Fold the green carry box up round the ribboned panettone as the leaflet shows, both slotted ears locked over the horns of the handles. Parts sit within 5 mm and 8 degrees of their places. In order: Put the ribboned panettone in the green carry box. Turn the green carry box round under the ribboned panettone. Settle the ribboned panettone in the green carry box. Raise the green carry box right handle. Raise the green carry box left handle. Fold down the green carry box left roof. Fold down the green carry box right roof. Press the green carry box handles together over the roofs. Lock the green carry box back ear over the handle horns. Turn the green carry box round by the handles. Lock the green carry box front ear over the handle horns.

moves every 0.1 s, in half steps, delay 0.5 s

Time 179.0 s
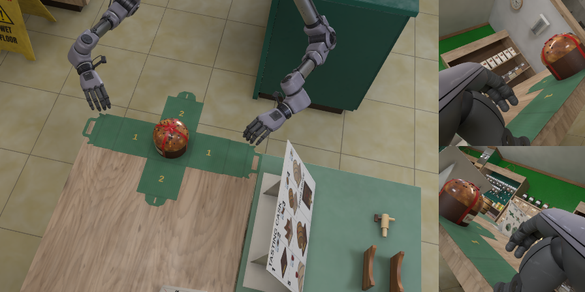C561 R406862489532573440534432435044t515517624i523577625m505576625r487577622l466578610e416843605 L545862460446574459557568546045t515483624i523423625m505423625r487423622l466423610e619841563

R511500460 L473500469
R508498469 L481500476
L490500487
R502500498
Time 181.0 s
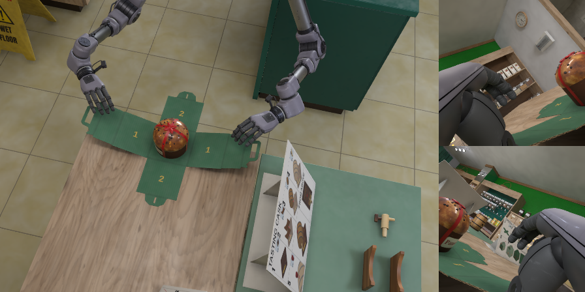C561 R413847477539565435534424445084t515496624i525596625m505596626r485596622l462594607e419841592 L534847451438565456553576537073t515499624i524411625m505411625r485411622l463412609e608845553

R559446490494468499500t499501500 L448452521475524508500
R562452483494470501500t499502501 L446458522477524507500
R565456473495470505500t499503501 L445464522477524509500
R566462465495470507500t500503501 L445470522477522509500
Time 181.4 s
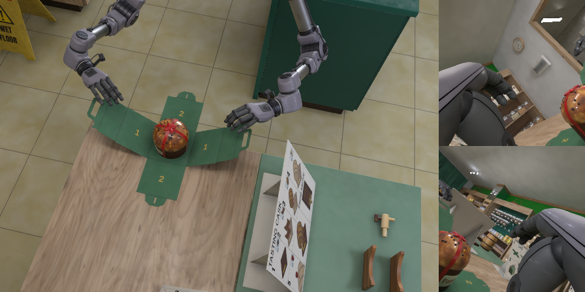C561 R422831475552562441542422454096t515485622i526605624m505606626r484605622l461601604e418837584 L526832454427554458551584520073t515499624i524411625m505411625r485411622l464414610e609842548

R561468461495472509500 L445474522477520509500
R559474459497474510500 L446480522479518509500
R559478457497476510500 L448486519479516507500
R555484458495478511500 L452490517481516507500
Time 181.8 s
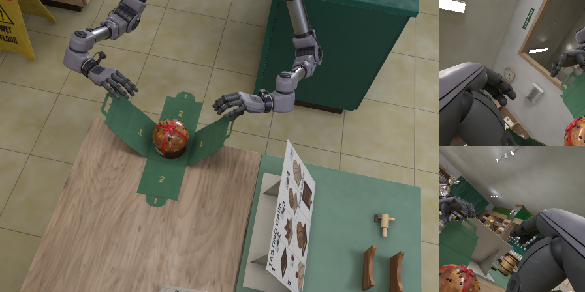C561 R435820473564560452551420468096t515485622i526606624m505606626r484606622l460602603e422832572 L515821459418543462548588495071t515497624i524411625m505411625r485411622l464414610e602843542

R549490463495480511500 L456494516485514506500
R544496466497486508500 L460498514489512506500
R536500471499492506500 L463500511492510503500
R535500473501494506500 L467500511496508503500
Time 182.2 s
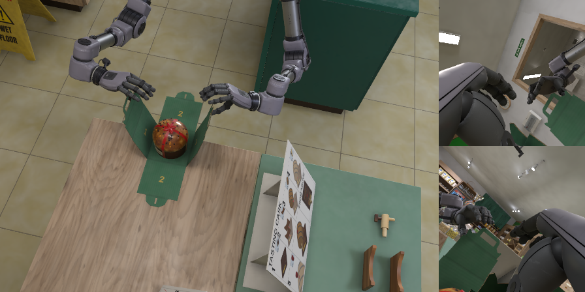C561 R449813465569563465561423482096t515487623i526606624m505606626r484606622l460602603e430821555 L502815464410531469539588473070t515496624i524411625m505411625r485411622l464414610e589846538

R533500475 L467502509498506502500
R532500481 L469502506
R529502490498500502500 L471502506
R518502496 L482502504
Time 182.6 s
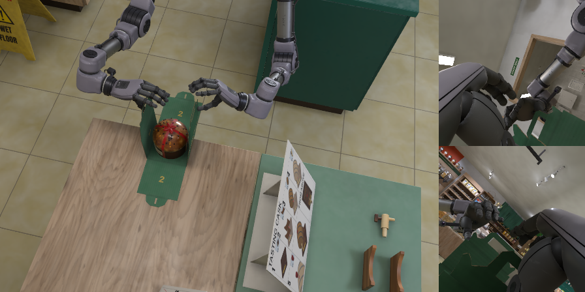C561 R460811457569567473568427494096t515487623i526606624m505606626r484606622l460602603e436806543 L493813467406523475532586459070t515496624i524411625m505411625r485411622l464414610e578847536

hold
hold
hold
Rt500501501
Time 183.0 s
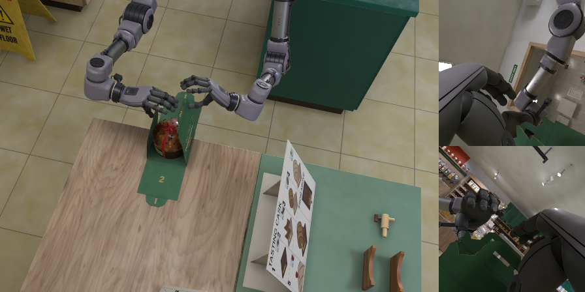C561 R467811452569569475570429495096t515487623i526606624m505606626r484606622l460602603e440797538 L485813469405521478528585456070t515496624i524411625m505411625r485411622l464414610e569847536

R500500500500500502500t500508502i500498501m500499500r500498500l500499501 Lt500497500i500502500m500502500r500502500l500499499
R501504496504500514500t500511502i499495501m500495500r500495500l501497502 L500502498498498500500t500493500i499506500m500505500r500505500l500502499
R505510493506500525500t500513501i499492501m500492500r501492500l501494503 L497506496t500490500i499509500m500508500r501508500l501505499
R507510493506502531500t500511501i499492500m500490500r501490500l502493503 L497506496500498500500t500489500i499510500m500510500r501510500l502507499
R508510497506504531500i500495499m500490500r501490500l502492503 L499506496t500489500i499511500m500511500r501510500l502508499
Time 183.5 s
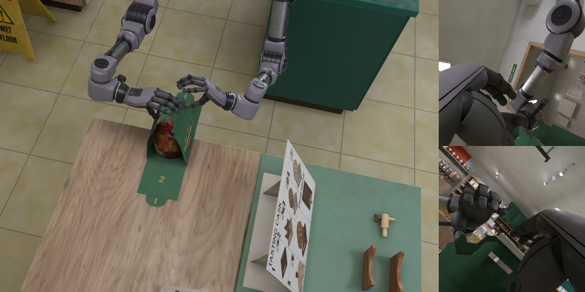C561 R469811452568569475571429496096t515487623i526606624m505606626r484606622l460602603e442797538 L483813470405521478529585456070t515496624i524411625m505411625r485411622l464414610e567847536

R508510497506504531500t500505501i500496498m500489500r501490500l501494503 L502506498t500489500i499510500m500511500r501511500l502509500
R508510497504504532500t500493499i500495499m500489500r501490500l501493502 L502506498t501497500i500502500m500501500r501506500l501504500
R506508497504504532500t500488498i499493500m500489500r501489500l502492501 L502504498t502484497i499508499m500503499r500505500l501503500
R506510497506506531500i499491500m500490500r501489500l502491501 L502506498t503471491i499516496m500508498
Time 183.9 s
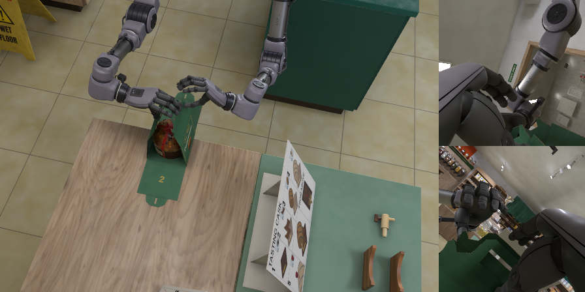C561 R469812451561576477577436494089t515495624i525598627m505601626r484601622l461598605e443795537 L483814469405521477529585456059t515490624i524417625m505416625r486416622l465418610e567847537

R504508497506506531500i499490500m500490500r501489500l502491500 L502506498t504464486i498521494m500512497
R504508497507504533500i499489500m500489500r501490500l502490500 L501506496t503476490m500511498l500501500
R504510497505504534500i499489500m500489500r501490500l502490500 L503506495t498523508i501488504m500496502
R506512497504504532500i499489500m500502500r501490500l502490500
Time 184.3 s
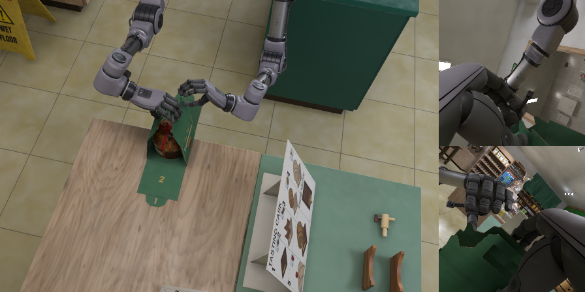C561 R470815450541589479589456490073t515501626i524590626m505587626r486587622l463589609e450795536 L483815469405521477529585456036t515479624i523428625m505427625r487428622l467428609e567847537

R506510497506504525500i499490499r501489500l502490500 L502504500
R504506497505504520500i499492500r500494500l502490500 L504506501
R502504498502502512500t500511503i500496499m500492499r500500499l500498500 L516506514504498499500
R502502500t500508502i500500499m500492499r500503500 L530506528508498499500
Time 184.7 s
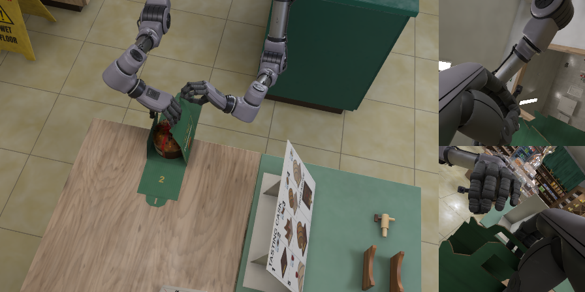C561 R470817450518597482597479485070t515491624i523578626m505574626r487573622l466576609e456793534 L483816468405521477529585456000t517450615i521443622m505438622r487431622l467429609e567847536

Rt500507501i500501499m500493499r500502500l500502500 L545510544512498496500
L550516556516498496500
R500502500i500499500 L541526563521500493500
Rt500501500m500499500r500499500l500499500 L527538565527502490500
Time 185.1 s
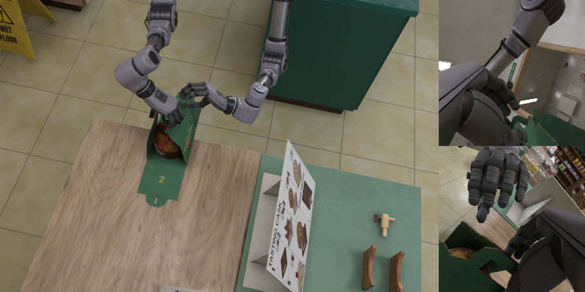C561 R470819450499599486598498481064t515491624i522566625m505576626r488561622l469563610e463790533 L484817468405521477529585456029t515475624i522431626m505431625r487431622l467430609e568847536

Rt500502500i500498500 L515546565531502490500
R500502500m500499500r500499500l500499500 L511550565533502489500
R500504502m500499500r500499500l500499500 L511552565535502487500
Ri500498500m500498500r500499500l500499500 L509552563532502485500
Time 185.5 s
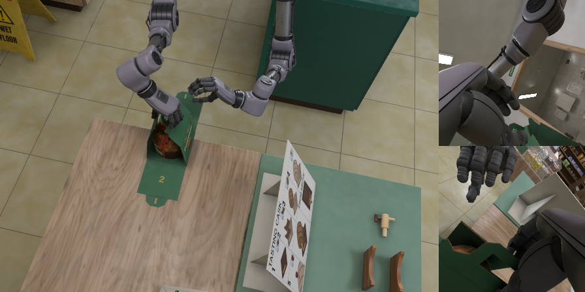C561 R470820449497599486598500481051t515500626i522566625m505567625r488563622l468564610e463790533 L493820476406525477532587464030t515476625i522431626m505431625r487431622l467430609e579851545

R500502500t500502500r500499500l500499500 L504558560528502486500
Rr500499500l500499500 L498564555522504485500
R500502500t500502500m500499500r500499500l500499500 L491570548512504482500
R500504500t500502500i500499500r500498500l500498500 L486576542505504479500
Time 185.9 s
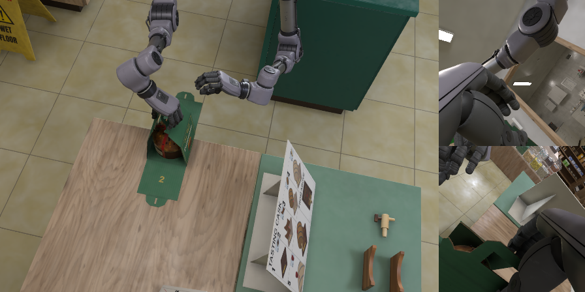C561 R470820449497599486598500481049t515501626i522565625m505566625r488562622l469563609e463790533 L497829490408537485539591483030t515476625i522431626m505431625r487431622l467430609e587854560

R500506500m500499500 L481580539503504477500
Ri500498500m500499500 L481576537501504480500
R500504500t500502500 L489548524500504486500
R500506500m500499500r500499500
